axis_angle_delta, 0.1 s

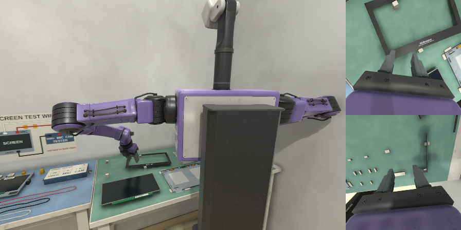R 378 -316 67, 7 3 -100, 33 -95 0, 50. L 364 400 75, 39 -16 -91, -37 -93 1, 44. Base. Camera -531 214 538, 98 -6 -21, -6 -100 1

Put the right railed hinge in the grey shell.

right position: -2.5 -4.4 -1.0; rotation: -0.38 0.93 0.01 3.0
left position: 0.0 0.0 0.0
base: 0.0 0.0 0.0
